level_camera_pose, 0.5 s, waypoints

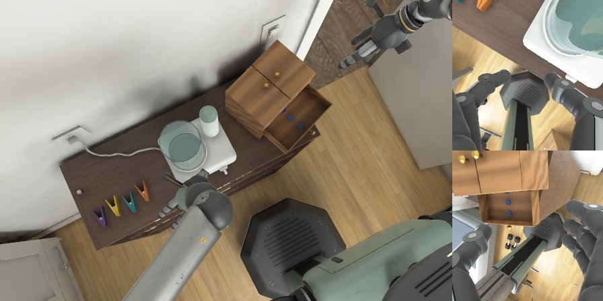R 330 887 412, -48 87 -13, 62 44 65, 85, tips 0 -52 145, 23 50 147, 0 50 147, -23 50 147. L -100 987 71, -22 96 18, 57 -2 82, 39, tips 0 29 145, 23 -99 132, 0 -28 147, -23 -103 129. Camera 2208, 0 98 18, 100 0 0
R582722353452587487562544565085t500500500i500500500m500500500r500500500 L475747268478596518557498582039t500500500i500500500m500500500r500500500

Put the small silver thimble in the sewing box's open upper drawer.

L428760264470594517557503582039i500496496
